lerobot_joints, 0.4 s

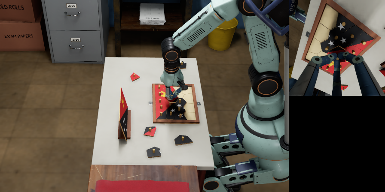R joints 1 0 123 -6 48 1, 352 -28 68, -9 -8 -99, 100 4 -9, 4, tips 0 -8 146, 9 6 146, -9 6 146. Torso joints 22. Base. Camera 486 1253 1178, -1 -75 -66, -100 0 1
{"j1.pos": 1.3, "j2.pos": -0.3, "j3.pos": 123.4, "j4.pos": -5.9, "j5.pos": 48.0, "j6.pos": 0.5, "grip.pos": 3, "thumb_x.pos": 0.0, "thumb_y.pos": -7.7, "thumb_z.pos": 146.1, "index_x.pos": 9.5, "index_y.pos": 5.5, "index_z.pos": 145.8, "middle_x.pos": -9.4, "middle_y.pos": 5.6, "middle_z.pos": 145.6, "t1.pos": 21.7, "forward.pos": 0.0, "left.pos": 0.0, "turn_left.pos": 0.0}

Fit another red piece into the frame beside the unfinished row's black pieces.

{"j1.pos": 11.1, "j2.pos": -2.2, "j3.pos": 127.2, "j4.pos": -5.2, "j5.pos": 45.5, "j6.pos": -14.6, "grip.pos": 0, "thumb_x.pos": 0.0, "thumb_y.pos": 4.0, "thumb_z.pos": 139.9, "index_x.pos": -6.5, "index_y.pos": -2.5, "index_z.pos": 136.8, "middle_x.pos": 6.6, "middle_y.pos": -1.4, "middle_z.pos": 136.6, "t1.pos": 21.7, "forward.pos": -0.2, "left.pos": 0.2, "turn_left.pos": 0.0}
